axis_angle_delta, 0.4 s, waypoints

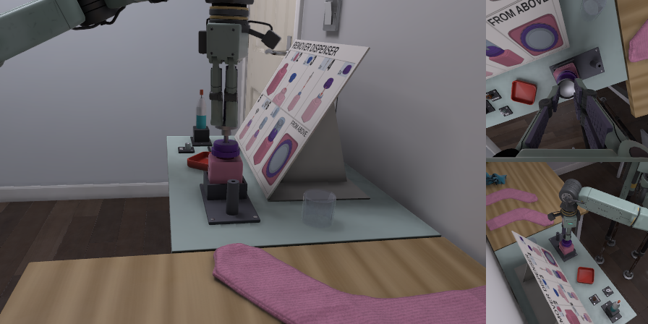R 643 -237 154, 1 0 -100, -76 -65 -1, 24. Camera 233 -787 293, 60 73 -31, 78 -62 4

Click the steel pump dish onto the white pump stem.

position: 0.1 -0.1 -2.2; rotation: 0.36 0.93 -0.12 0.5
